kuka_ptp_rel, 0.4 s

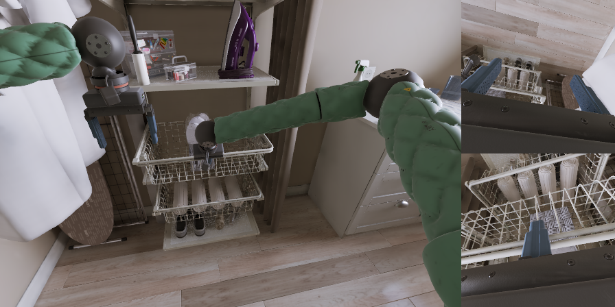R joints 103 31 -114 105 66 -64 83, 846 -58 125, 49 0 -87, 0 100 0, 0. L joints 109 47 -88 119 109 -97 74, 625 146 369, 0 0 -100, 0 100 0, 110. Torso joints 504. Camera 149 -16 608, 83 -16 -54, -19 -98 0

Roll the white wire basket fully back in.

R: PTP_REL {A1 -0.98, A2 -2.18, A3 0.50, A4 -7.50, A5 2.51, A6 2.08, A7 -5.31}
L: PTP_REL {A1 0.08, A2 0.01, A3 0.05, A4 0.04, A5 0.08, A6 -0.05, A7 0.05}
